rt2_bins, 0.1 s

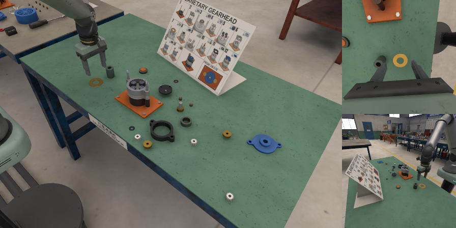R 486 -20 903, 0 0 -100, -100 1 0, 69. Base. Camera 13 -798 1509, 55 44 -71, 64 -77 3

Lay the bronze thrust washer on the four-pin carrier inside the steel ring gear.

0 127 131 116 128 128 128 96 128 128 128
